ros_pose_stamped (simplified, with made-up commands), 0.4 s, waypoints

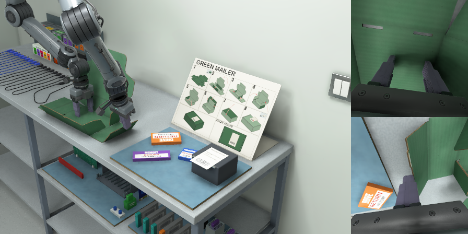R 243 -331 920, 27 13 -95, -21 98 7, 0. L 199 -20 865, 0 0 -100, 99 16 0, 58. Base. Camera -452 -1580 1701, 53 71 -47, 80 -60 1
right_pose: {position: {x: 0.2426, y: -0.3305, z: 0.9199}, orientation: {x: -0.098, y: 0.984, z: 0.052, w: 0.141}}
right_gripper: {position: 0.0000}
left_pose: {position: {x: 0.1993, y: -0.0203, z: 0.8650}, orientation: {x: -0.648, y: -0.762, z: 0.000, w: 0.000}}
left_gripper: {position: 0.0581}
base: {forward: 0.0000, left: 0.0000, turn_left: 0.000}

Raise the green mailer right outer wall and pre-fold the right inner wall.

right_pose: {position: {x: 0.2320, y: -0.2759, z: 0.9514}, orientation: {x: -0.100, y: 0.984, z: 0.041, w: 0.144}}
right_gripper: {position: 0.0400}
left_pose: {position: {x: 0.1956, y: -0.0195, z: 0.8560}, orientation: {x: -0.650, y: -0.760, z: 0.001, w: -0.002}}
left_gripper: {position: 0.0583}
base: {forward: 0.0002, left: 0.0000, turn_left: 0.000}
